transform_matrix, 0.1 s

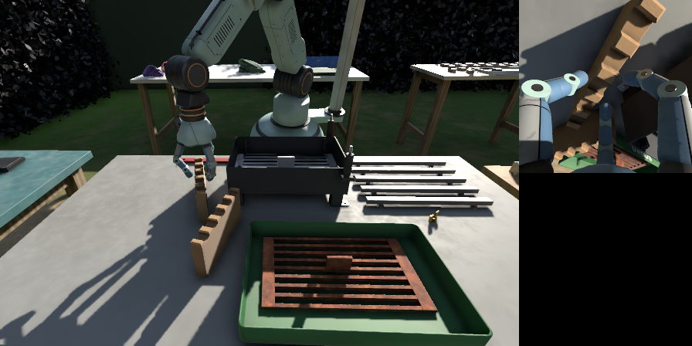R 358 -327 98, 0 0 -100, -12 99 1, 51, tips 0 -33 147, 29 17 147, -29 17 147. Base. Camera 996 -228 451, -86 8 -50, 10 99 -2
matrix: -0.992 -0.123 -0.004 0.358 -0.123 0.992 0.005 -0.327 0.004 0.005 -1.000 0.098; gripper: 0.051; thumb: 0.000 -0.033 0.147; index: 0.029 0.017 0.147; middle: -0.029 0.017 0.147
base: 0.000 0.000 0.000

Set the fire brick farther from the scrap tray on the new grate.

matrix: -0.992 -0.123 -0.004 0.358 -0.123 0.992 0.005 -0.327 0.003 0.005 -1.000 0.083; index: 0.030 0.017 0.146
